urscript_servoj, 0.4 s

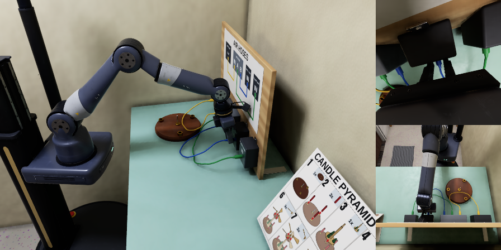R joints -5 54 55 2 59 -10, 685 65 81, 19 5 -98, 24 -97 0, 26. Torso joints 448. Base. Camera 635 -925 776, -10 84 -54, 100 9 -4
servoj([-0.0910, 0.9447, 0.9668, 0.0378, 1.0373, -0.1669])
rq_move(196)
set_torso([0.448])
set_base([0.000, 0.000, 0.0000])

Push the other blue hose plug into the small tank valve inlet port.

servoj([-0.0869, 0.8671, 1.0181, 0.0380, 1.0643, -0.1700])
